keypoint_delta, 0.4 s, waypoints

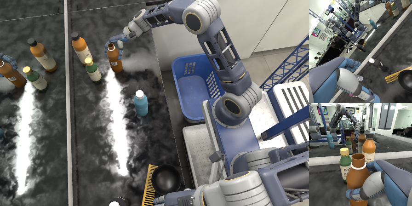R -198 875 621, -26 67 -70, -94 0 34, 49, tips 13 8 105, 18 67 105, 3 70 105, -11 68 102. L 53 608 -4, 0 100 0, 98 0 17, 81, tips 13 10 103, 18 -89 104, 3 -89 105, -11 -90 102. Camera 992, 0 92 39, 100 0 0

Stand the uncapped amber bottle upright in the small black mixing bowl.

R500496500485499505515499495t501530494i499483497m500489498r501495499 L500500500499500500499500500
